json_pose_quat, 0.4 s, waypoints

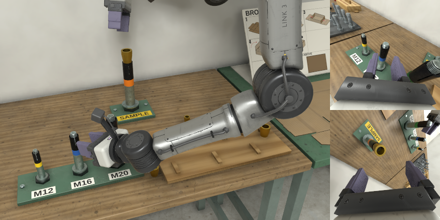R 481 -1 301, -8 41 -91, -25 87 41, 94. L 380 361 126, 95 -15 -27, -16 -99 0, 34. Base. Camera -68 915 672, 33 -77 -55, -92 -39 -1
{"right": {"position": [0.481, -0.001, 0.301], "rotation": [0.011, 0.134, -0.968, -0.213], "gripper": 0.094}, "left": {"position": [0.380, 0.361, 0.126], "rotation": [0.047, 0.795, -0.064, 0.601], "gripper": 0.034}, "base": [0.000, 0.000, 0.000]}

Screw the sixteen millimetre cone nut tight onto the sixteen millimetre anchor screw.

{"right": {"position": [0.480, -0.001, 0.301]}, "left": {"position": [0.326, 0.347, 0.127], "rotation": [0.060, 0.857, -0.101, 0.502], "gripper": 0.040}}
